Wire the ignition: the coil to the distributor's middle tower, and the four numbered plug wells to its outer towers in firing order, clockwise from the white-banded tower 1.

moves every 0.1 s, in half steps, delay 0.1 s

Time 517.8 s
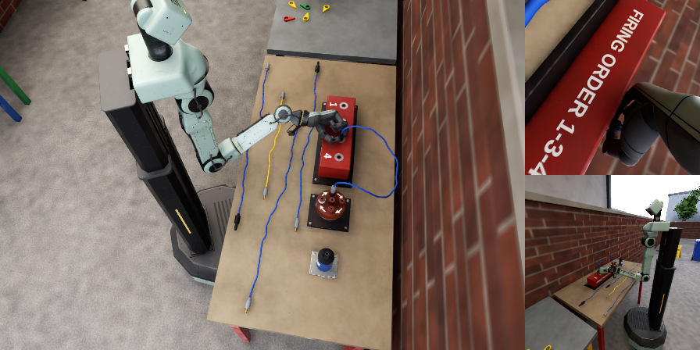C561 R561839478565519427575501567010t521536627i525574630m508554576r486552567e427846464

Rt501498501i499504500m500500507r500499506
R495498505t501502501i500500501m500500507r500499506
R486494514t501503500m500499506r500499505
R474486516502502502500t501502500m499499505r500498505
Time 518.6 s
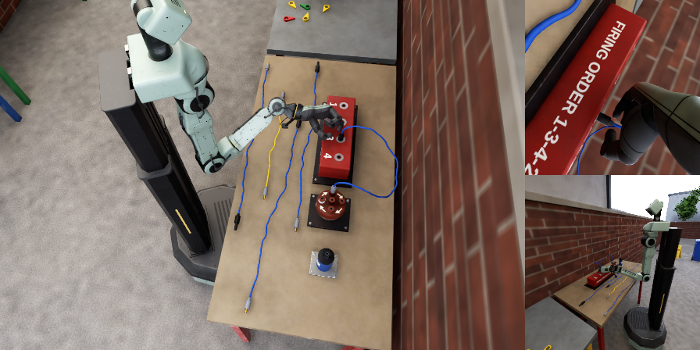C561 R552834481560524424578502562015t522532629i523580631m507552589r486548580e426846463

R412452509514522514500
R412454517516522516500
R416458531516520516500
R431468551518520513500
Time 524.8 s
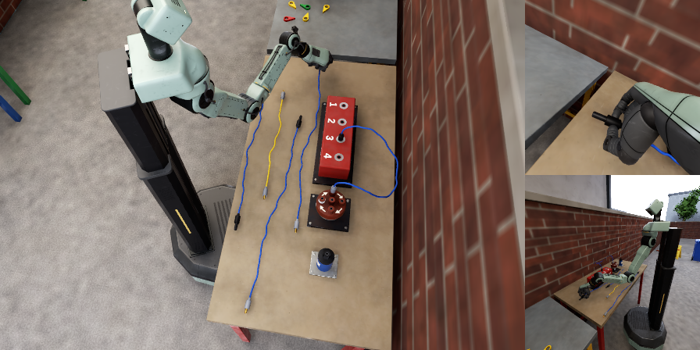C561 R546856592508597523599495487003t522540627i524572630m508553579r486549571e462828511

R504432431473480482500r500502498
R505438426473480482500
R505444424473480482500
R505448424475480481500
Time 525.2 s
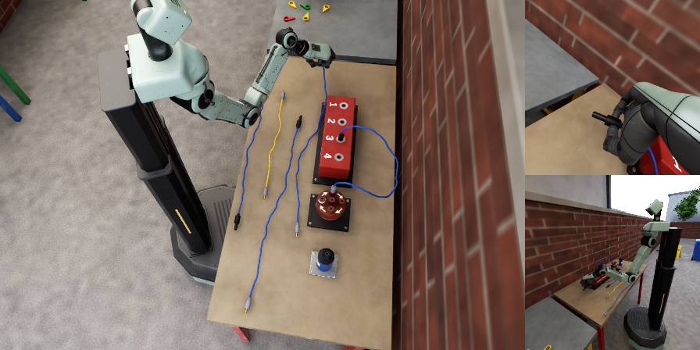C561 R547838575520598507598480505003t522540627i524572630m508554576r486552567e461831506

R505452422475480481500
R505454422475480481500
R503458423475480481500
R505462422473480482500
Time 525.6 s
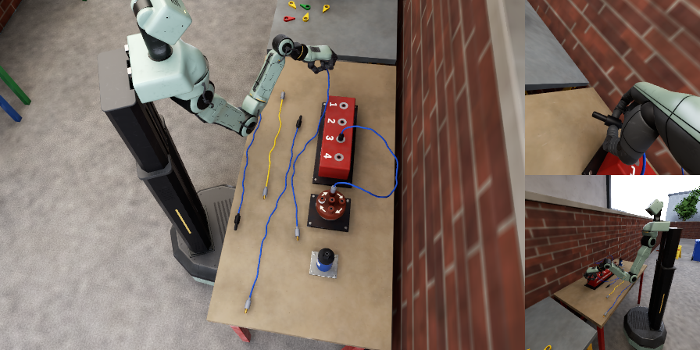C561 R549827557534594493591469525003t522540627i524572630m508554576r486552567e458835498

R505464422473480482500
R504466420475480481500
R504470419475482483500
R504470419475482483500
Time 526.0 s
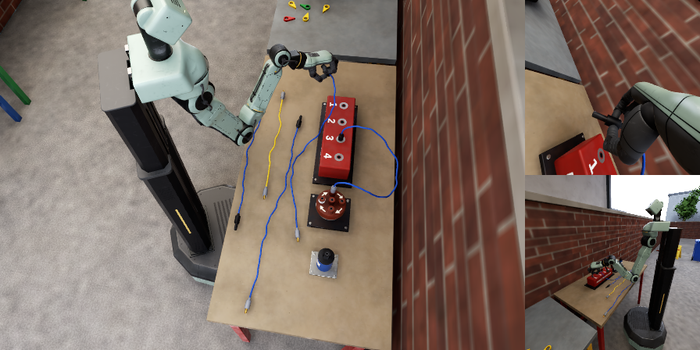C561 R551818539549585482581463546003t522540627i524572630m508554576r486552567e455839490

R504472419475480481500
R504476419475480481500
R504478419475480481500
R506480418475480481500
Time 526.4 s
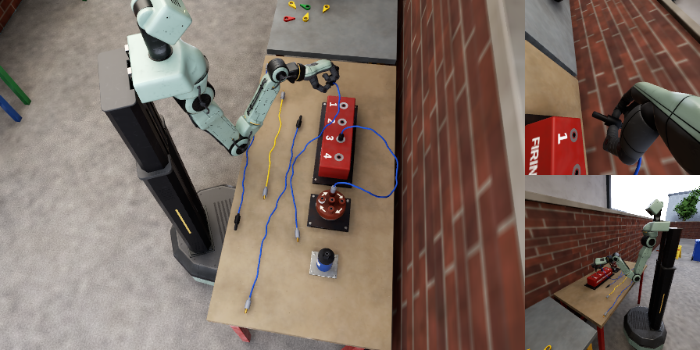C561 R552812521563574476567463564003t522540627i524572630m508554576r486552567e450842480

R506484416475480481500
R504488417475480481500
R504492417475482481500
R506494416477482481500
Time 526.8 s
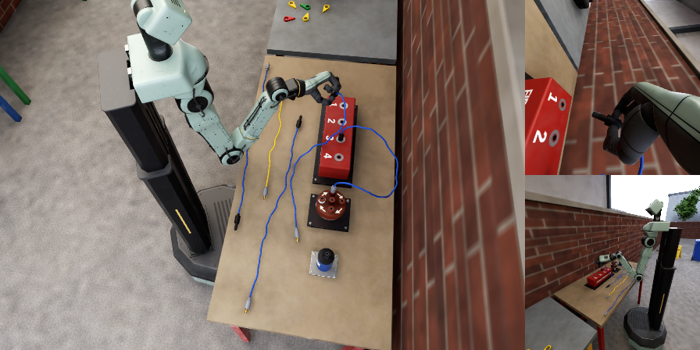C561 R554807503577559475551468580003t522540627i524572630m508554576r486552567e444844470

R506498418477482483500
R506504420477482483500
R507510422477482483500
R505518422477482483500
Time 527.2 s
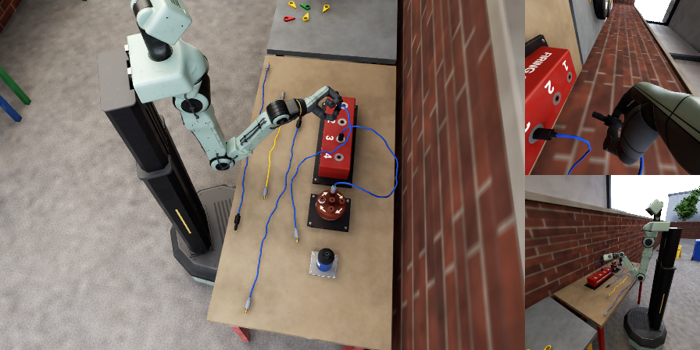C561 R555806485587544478535477591003t522540627i524572630m508554576r486552567e437845465

R505526422477482483500
R507544422480484485500
R507560426482488488500
R506570445489494494500
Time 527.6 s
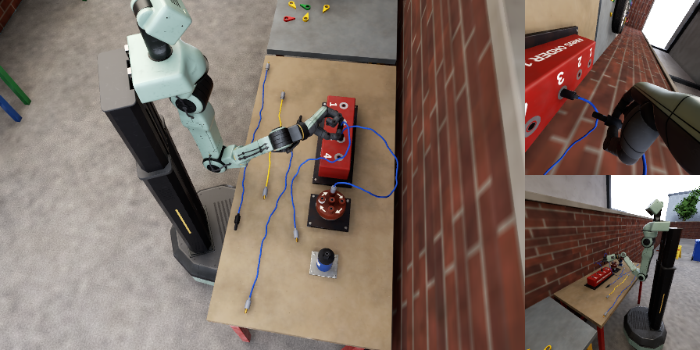C561 R557812468594529485519489597003t522540627i524572630m508554576r486552567e432846463

R503570467
R502556486
R499538496
R500520500
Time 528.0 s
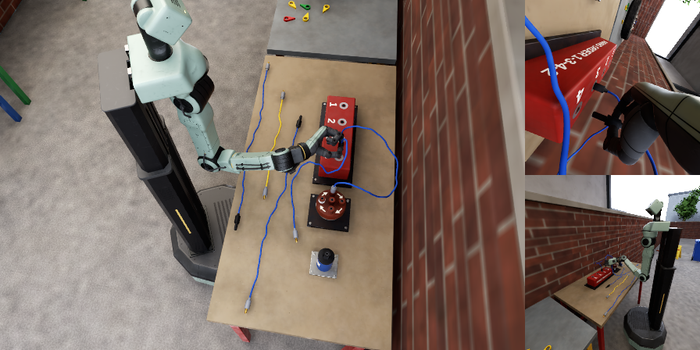C561 R558826459596525486516493598003t522540627i524572630m508554576r486552567e428846465

R500508500
hold
hold
hold
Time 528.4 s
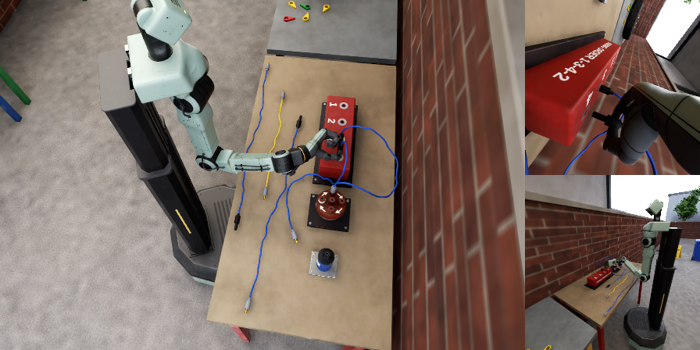C561 R558829459596525486516493598003t522540627i524572630m508554576r486552567e426846465

hold
hold
hold
hold
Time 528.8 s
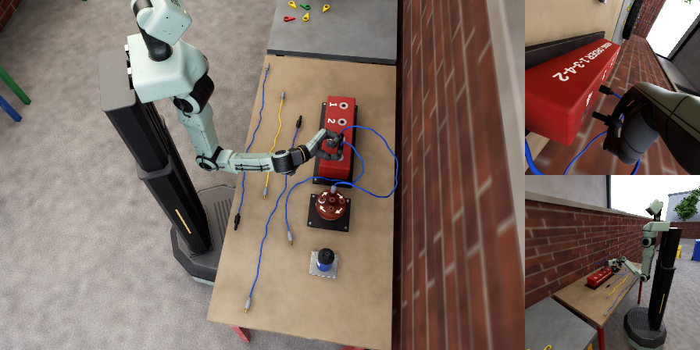C561 R558829459596526486517493598003t522540627i524572630m508554576r486552567e426846465

hold
hold
hold
Rt506528484
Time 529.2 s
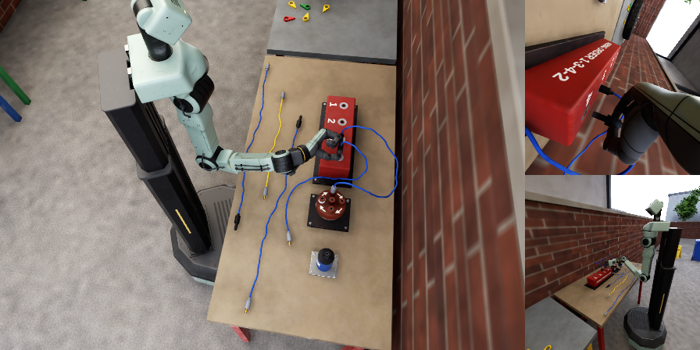C561 R558829459596526486517493598003t522540627i524572630m508554576r486552567e426846465

hold
hold
hold
hold
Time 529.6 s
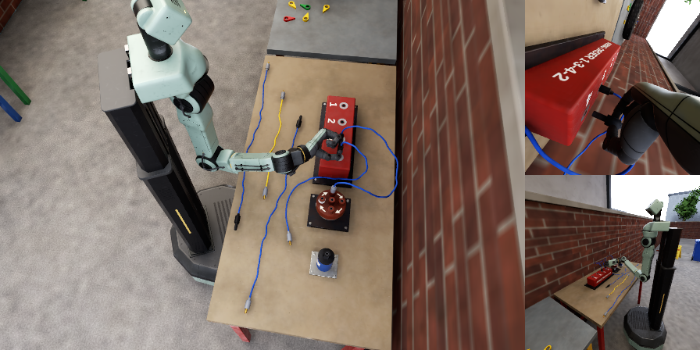C561 R558829459596526486517493598004t522540627i524572630m508554576r486552567e426846465

R502508498498500500500
R502516498494498501500
R500516498
R500512500
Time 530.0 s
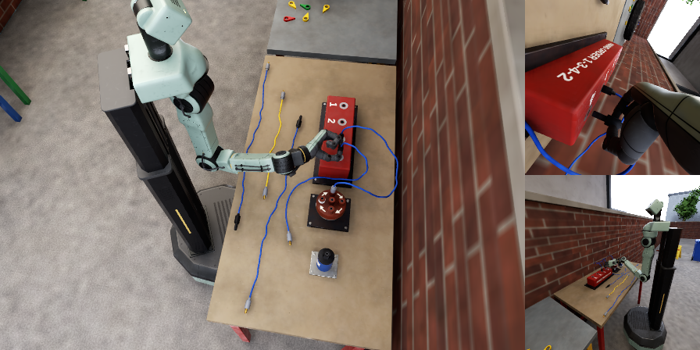C561 R558830459596526486516495599004t522540627i524572630m508554576r486552567e426846465

R500512500
R500514500
hold
hold
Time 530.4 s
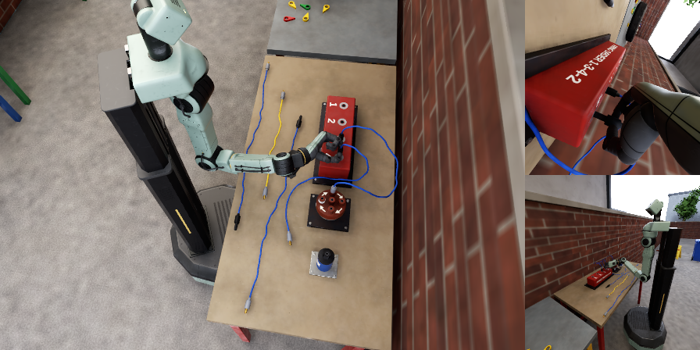C561 R558833459596526486516496599004t522540627i525572630m508554576r486552567e425846466

hold
R500510500
R500520500
R498522500
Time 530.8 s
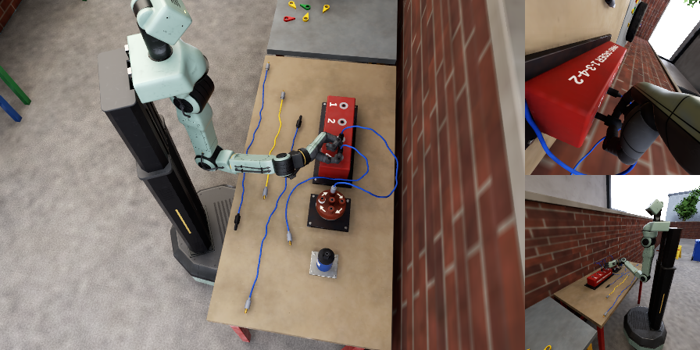C561 R558834459596526486516496599004t522540627i525572630m508554576r486552567e425846466

R498520500
R500516500
R500512502
hold
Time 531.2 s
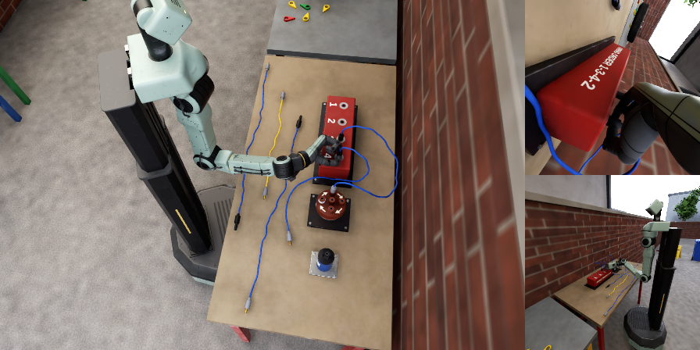C561 R558839459596526486516495599004t522540627i524572630m508554576r486552567e424846466

hold
hold
R500510500
R500518500
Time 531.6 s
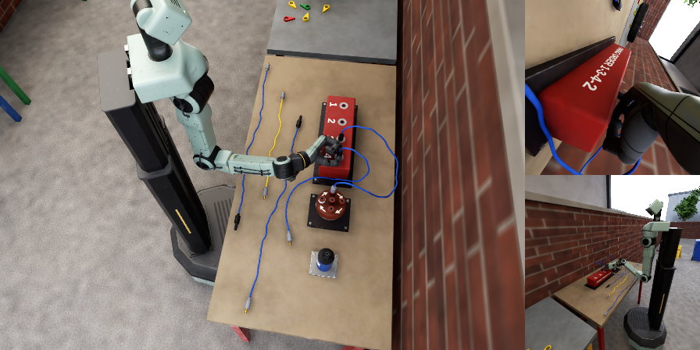C561 R558839459596526486516495599004t522540627i524572630m508554576r486552567e424845466

R500526500
R500534502
R500536502t506528483
R500536502
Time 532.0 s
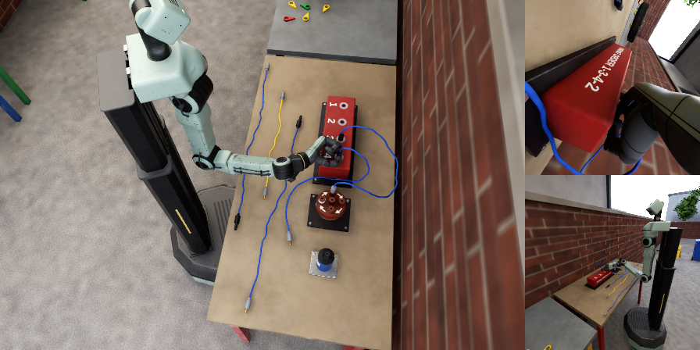C561 R558840458596525486516495599003t520541627i524572630m508554576r486552567e423845467

hold
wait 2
R502532502
R500534502
hold
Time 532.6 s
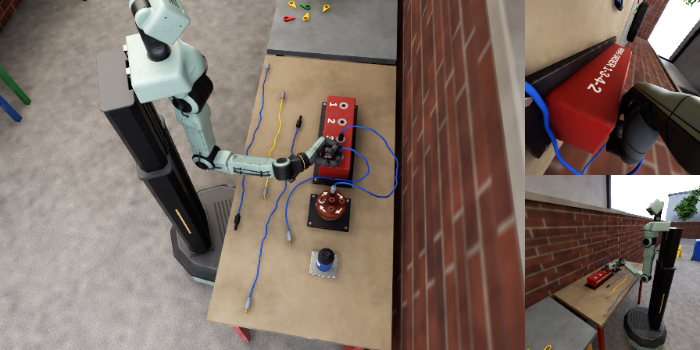C561 R558841458596525486516494599003t517541626i524573630m508554576r486552567e423845467

hold
hold
R500512502
R500494502
R500492500
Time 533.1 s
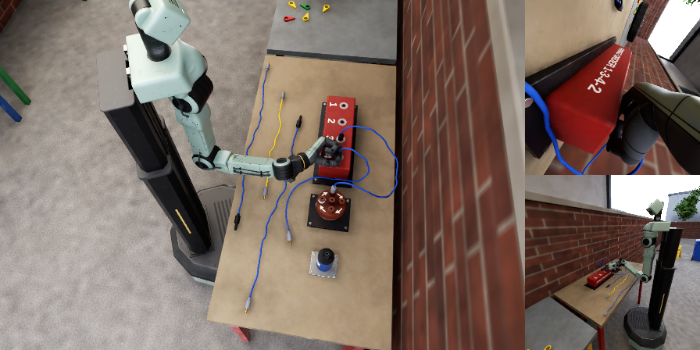C561 R558841458596526486516494599003t517541626i524573630m508554576r486552567e423846467

R500494500
hold
hold
Rt504515493i503483492
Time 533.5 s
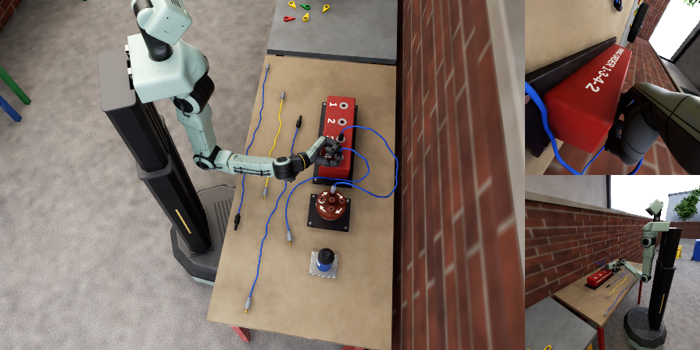C561 R558840458596526486516495599003t519541627i525572630m508554576r486552567e423846467

Rt499500500i500499500
Rt499500500i499500500
Rt499500499i497500499
Rt499500499i499500499
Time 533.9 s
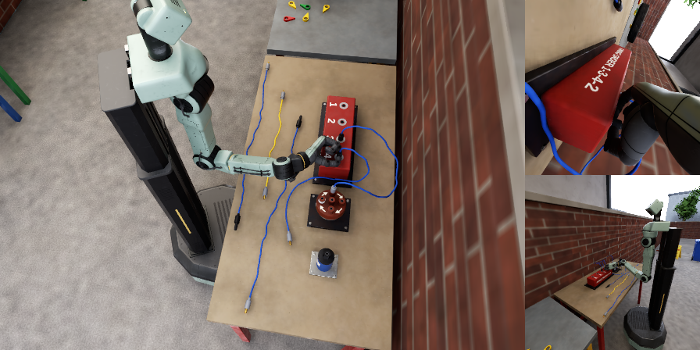C561 R558840459596525486516495599006t520539627i526574631m508554576r486552567e423845467

Rt499499499
Rt499495501i499504499m500500501r500500501
Rt501492502i498506499m500499506r500498505
Rt503493501i498507499m500498509r500499506
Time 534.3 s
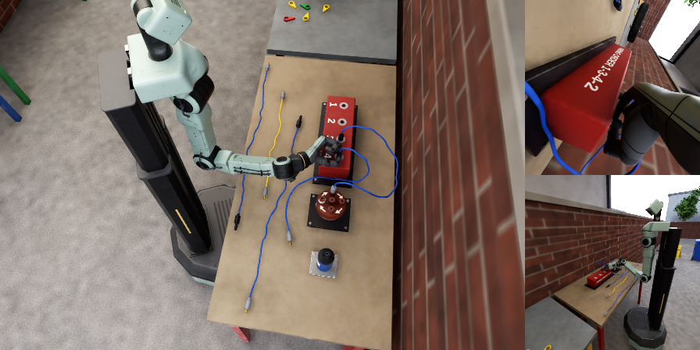C561 R558840458596525486516495599010t519536627i524576630m508553577r486552568e423845467

Rt503498501i499503500m500499509r500499506
R492498501m500500507r500499506
R480494503i500499501r500499506
R464488505500498500500m500501503r500498505
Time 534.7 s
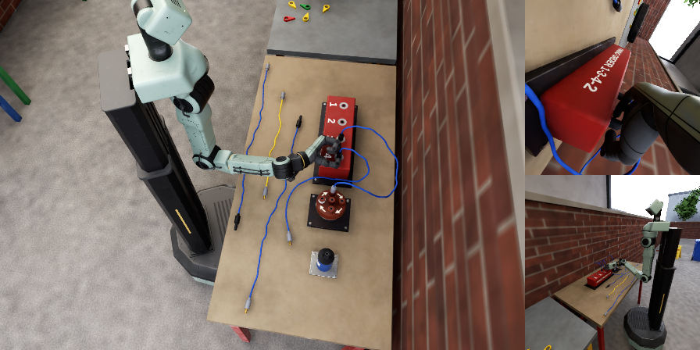C561 R557839459596526486516496599016t522532629i523581630m508552587r487550576e423845467

R452476505500492502500
R439464499502488502500m500500501
R422456495502484498500
R411454489501484494500
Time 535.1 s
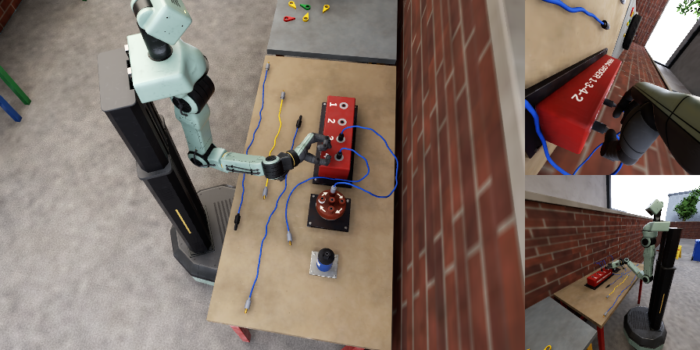C561 R545833459596526493509495599015t522532629i523581631m508553589r487548580e418845470

R412458479499486490500
R420464467498492486500
R431476456500500488500
R438486447502506490500
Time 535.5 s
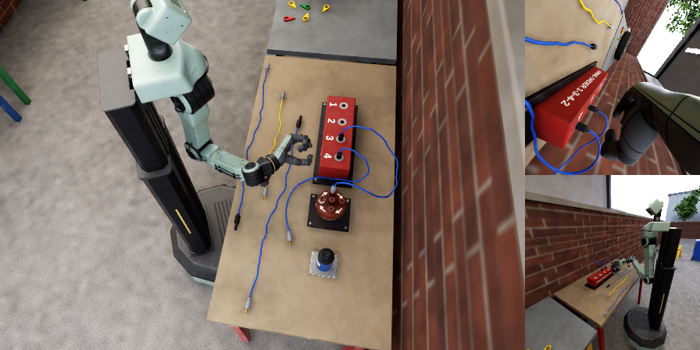C561 R526824454598518500500495600015t522532629i523581631m508552589r487548580e415844477

R444496435503514495500
R448504425506522501500
R454510424507526509500
R461516429509528517500
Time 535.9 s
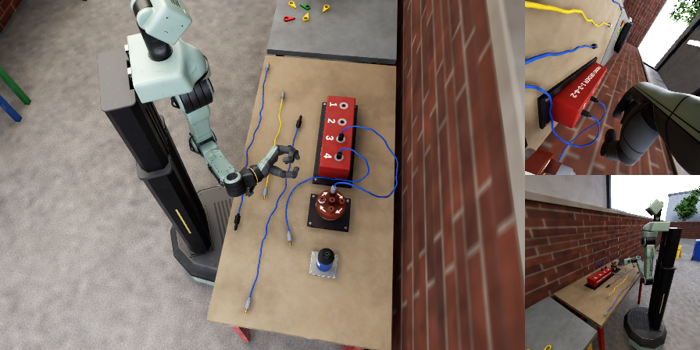C561 R514823439598516490512491599015t522532629i523581631m508552589r487548580e417843484

R468518436509528523500
R474518445510528525500
R479520455510528527500
R482520460510530527500
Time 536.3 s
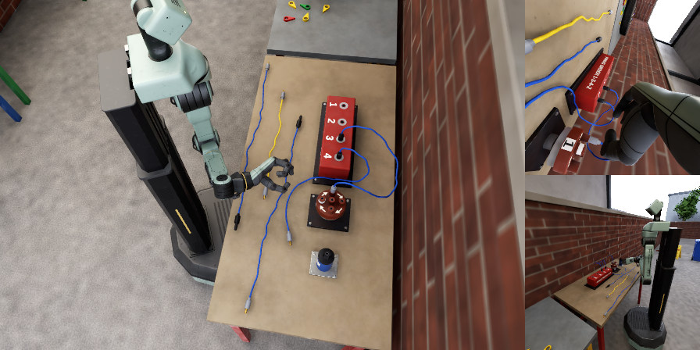C561 R507828425590534472533488594015t522532629i523581631m508552589r487548580e421843485

R484520462510530525500
R487520466509528523500
R491520465509530523500
R493520465509530521500
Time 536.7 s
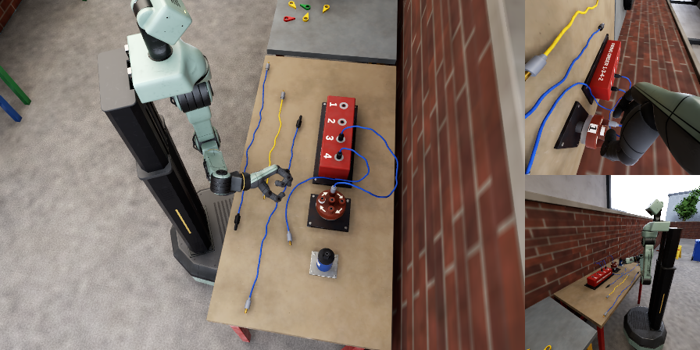C561 R503833417574552458555490583015t522532629i523581631m508552589r487548580e422843485

R495520466511530519500
R497520466513532516500
R501520464512532514500
R502520461512532514500
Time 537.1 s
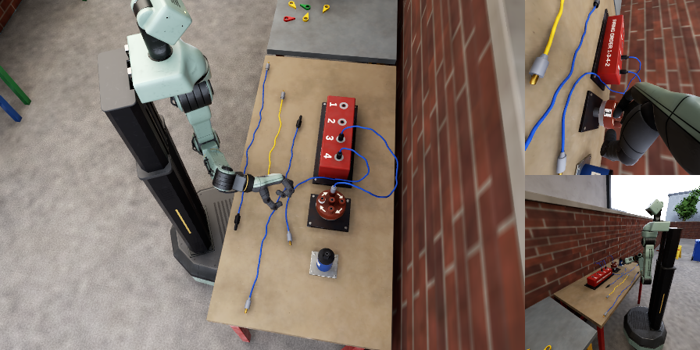C561 R501839408555565448574492567015t522532629i523581631m508552589r487548580e421844483

R502520461512534512500
R504522461514534510500
R506522461513534508500
R506522461513534508500
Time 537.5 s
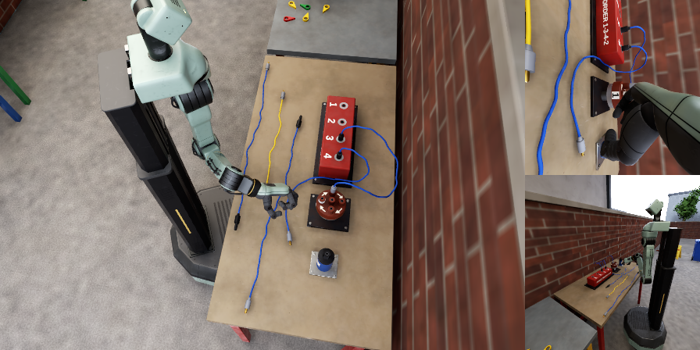C561 R501844399534575444589493545015t522532629i523581631m508552589r487548580e421844479

R506524459515532506500
R508526458515532506500
R510526458513532504500
R510528460512528502500
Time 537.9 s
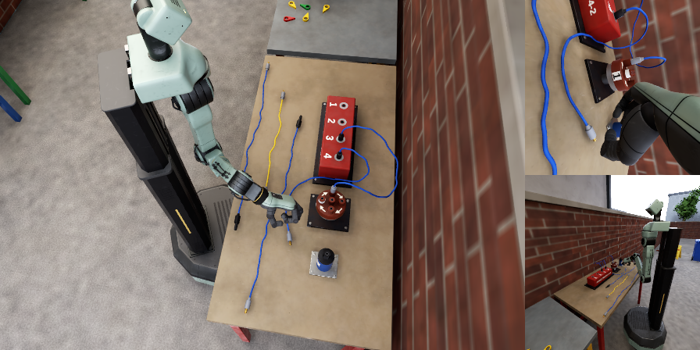C561 R502850390516583446598494520015t522532629i523581631m508552589r487548580e423845473

R506532471510520502500
R503530481506512501500
R502522490
R499510496500502500500
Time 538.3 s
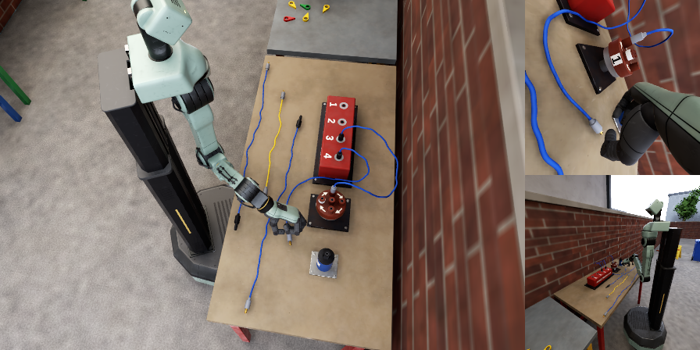C561 R503856384508587451600495507015t522532629i523581631m508552589r487548580e425845469

R500504500
hold
R500500500
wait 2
R500508500494498501500
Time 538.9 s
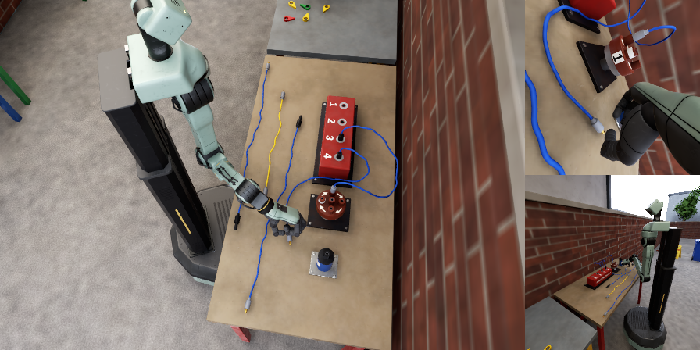C561 R503857384508587451600495506015t522532629i523581631m508552589r487548580e425845469

R502522500488498500500
R502536500486498498500
R502546500486498498500
R502542502
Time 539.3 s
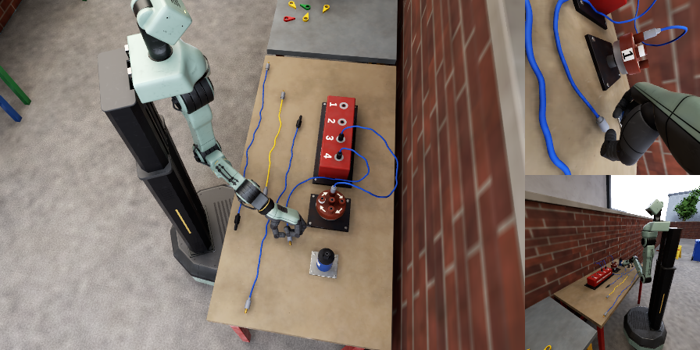C561 R504863383509582444600495508015t522532629i523581631m508552589r487548580e422845473

R500528500
R500514500
hold
hold
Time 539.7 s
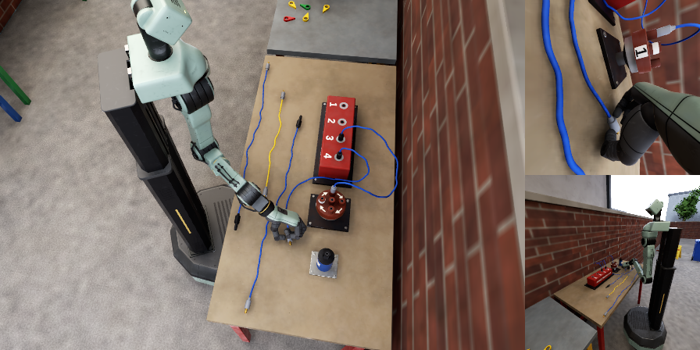C561 R504868383509581442600495508015t522532629i523581631m508552589r487548580e420845476

Rt501500500i500499500
Rt501504500i501496500
Rt501505500i501495500
Ri500495500
Ri500495500
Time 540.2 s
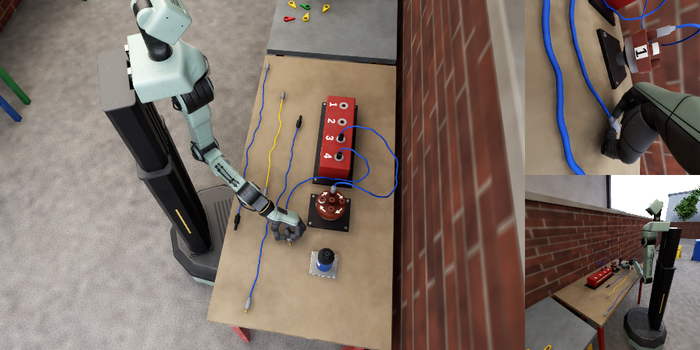C561 R504868383509581442600495508010t522536628i524577631m508552589r487548580e420845476

Ri500495500
Rt500501500i501495500
Rt500498500i500499499
Rt501511495i502488493m500500498r500501498
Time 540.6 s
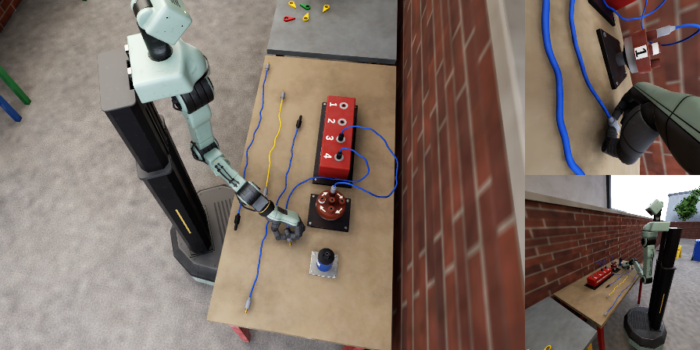C561 R504868383509581442600495508006t522537629i524572631m508552589r486548580e420845476

Rt503524487i505478485m500500496r500500496
Rt503525487i505478486
R500492500t502521489i504480488m500500496r500500496
R500482500t502517492i504483491m500500496r500500497
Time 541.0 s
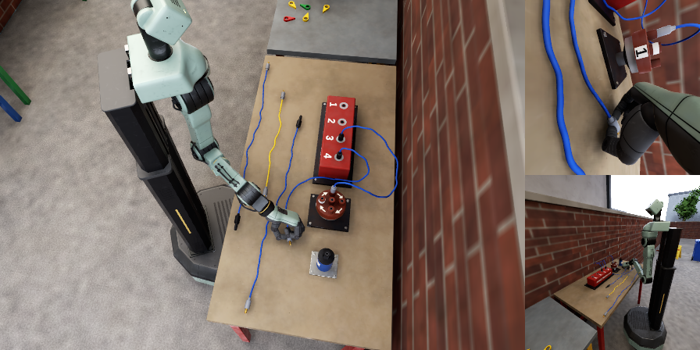C561 R504868383509581442600495508004t523539628i524571630m508552586r487548576e420845476

R506466501502500500500t502514494i503485493m500500496r500500497
R515452504506502499500i503485492m500500496r500501497
R525444506516502500500
R536442511528504498500m500500496r500501497
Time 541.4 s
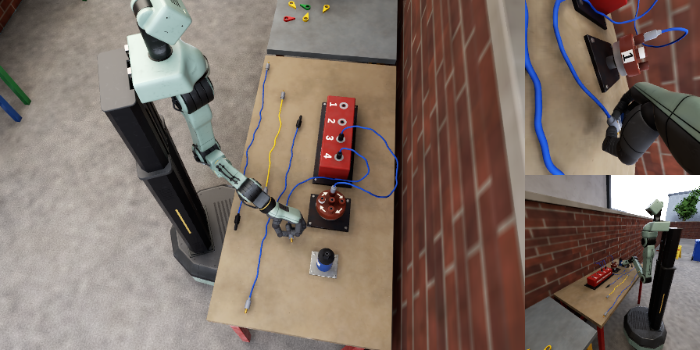C561 R506860384509583445600494507004t523539628i524571631m508552581r486549572e422845473

R542446512536504497500t502516492i504484491r500501497
R542450512538504496500t502519490i504481488m500501497r500501497
R542454512538506496500t503522488i502479486m500501498r500501498
R542456514538506496500t505524487i498477484r500502498
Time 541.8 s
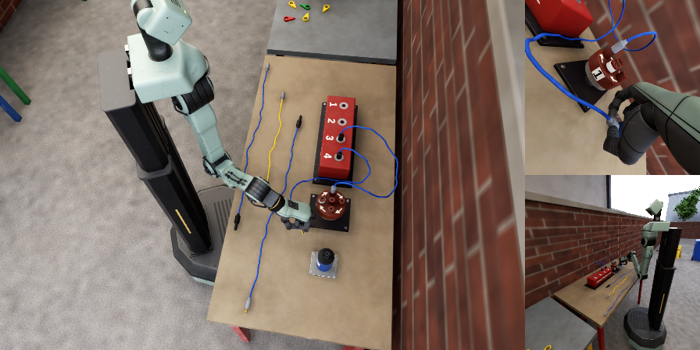C561 R515849388509594467600491502002t521540627i530570631m508553577r486550568e433845458

R541458516538504496500t506523488m500501499
R541460516538504494500t506520490i504479486m500501498r500501498
R541464514538506494500t504516492i503483489m500501497r500501498
R539464515536506495500t503513494i503486492m500501499r500500499
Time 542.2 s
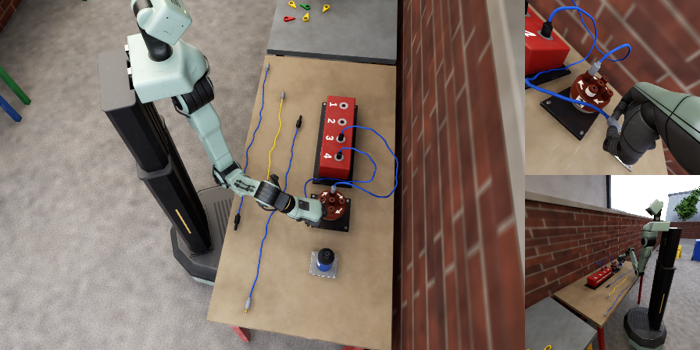C561 R524840393512599494599488495004t522540628i524570631m508554575r486552566e444842445

R539466517536504495500i501486491r500500501
R539468517536504497500m500500501
R537470515538504496500t504513494
R535472515538506494500
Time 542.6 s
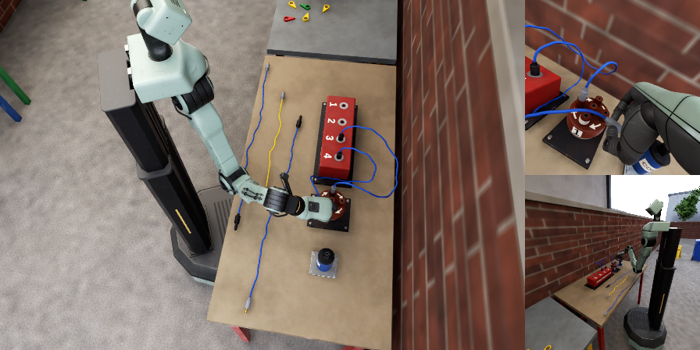C561 R533833397514597521599488488004t522539628i524570631m508555575r486552567e452838435

R533474515536506495500t503515493i503485491m500499501
R533476515536504495500t503513494i503487492
R531478516536504495500t503517492i504484490
R531480516536506497500t503520490i504481488
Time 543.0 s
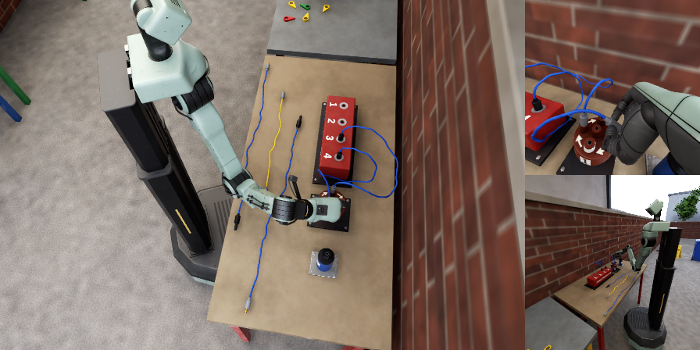C561 R540827402518587546598489481004t523539628i524570631m508554575r486552567e456835430

R528482514536506495500t503523487i505478485
R526486514538506494500t504526485i506476483
R524492515538506494500t504529483i506473480
R524496515536506497500t505530482i507472479
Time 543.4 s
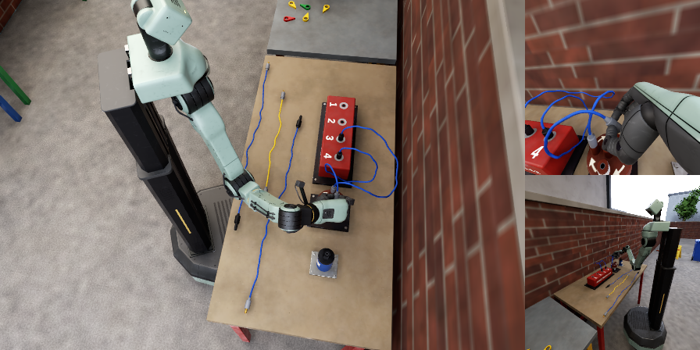C561 R547822406523570568596493475003t523540627i524570630m508554576r486552567e458834428

R522506515532506497500t505532481i507470478
R520516513526504496500
R516524512518502497500
R509528507508502499500
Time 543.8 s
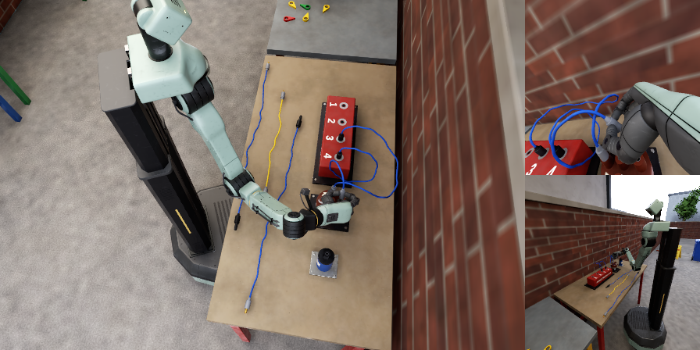C561 R552824410526553581596497471002t523541628i524571631m508554576r486552567e457835429

R502524502
R500514500t505529482i507470479
Rt504525485i506473482m500501498r500500499
Rt503522488i505476485m500501497r500501498
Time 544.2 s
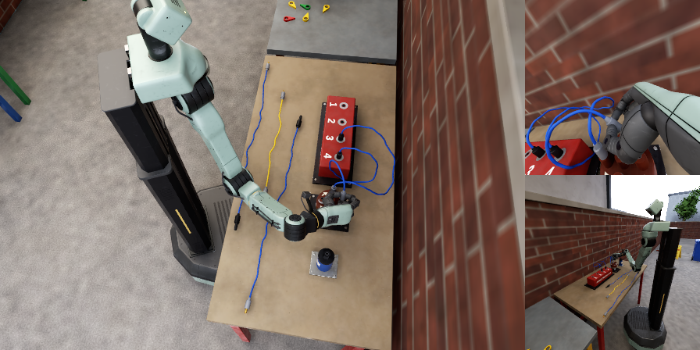C561 R552828410527551582595497470002t523541628i524571631m508554575r486552567e456836431

Rt503518491i504480488
Rt502514493i503483490m500500499
Rm500500501r500500501
hold
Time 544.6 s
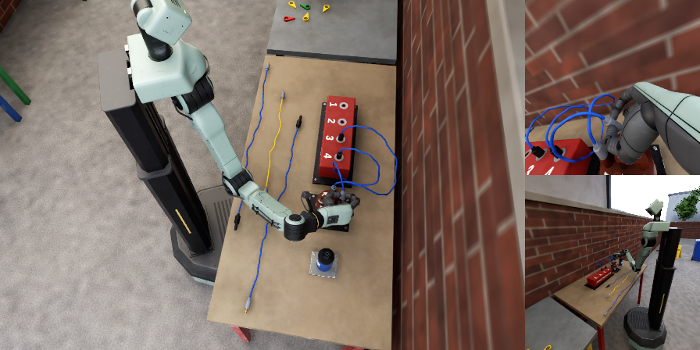C561 R552828410527551581595497470003t522540628i531570631m508555573r486553565e456836431

hold
Rt507515493i492485490m500500502r500499501
hold
hold
